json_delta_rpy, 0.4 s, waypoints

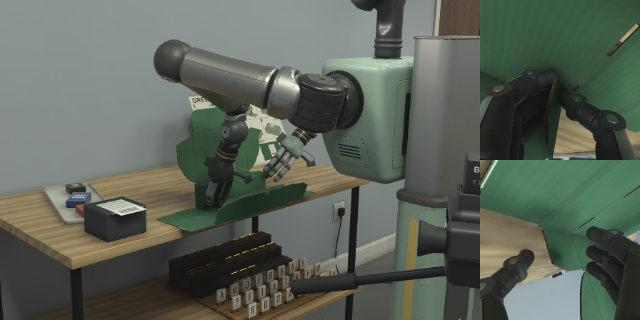R 562 -149 815, 19 70 -69, -79 52 31, 59, tips 0 -39 145, 23 38 147, 0 38 147, -23 38 146. L 522 137 786, 35 5 -94, -41 90 -11, 0, tips 0 5 143, 23 -12 145, 0 -10 146, -23 -8 147. Base. Camera -769 1263 1302, 70 -68 -22, -69 -72 1

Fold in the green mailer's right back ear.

{"right": {"position": {"x": -6.4, "y": 33.8, "z": 1.6}, "rotation": {"roll": 0.0, "pitch": 0.1, "yaw": 0.1}, "thumb": {"thumb_x": 0.0, "thumb_y": 0.6, "thumb_z": 0.0}, "index": {"index_x": 0.0, "index_y": 0.3, "index_z": 0.0}, "middle": {"middle_x": 0.0, "middle_y": 0.3, "middle_z": -0.4}, "ring": {"ring_x": 0.0, "ring_y": -0.6, "ring_z": 0.2}}, "left": {"position": {"x": -3.5, "y": 1.9, "z": -13.6}, "rotation": {"roll": 0.6, "pitch": 0.9, "yaw": 0.0}, "thumb": {"thumb_x": 0.0, "thumb_y": -15.0, "thumb_z": -8.0}, "index": {"index_x": 0.0, "index_y": -0.1, "index_z": 2.0}, "middle": {"middle_x": 0.0, "middle_y": 13.3, "middle_z": -5.4}, "ring": {"ring_x": 0.0, "ring_y": 13.3, "ring_z": -6.0}}, "base": {"forward": 0.1, "left": -0.1, "turn_left": 0.0}}
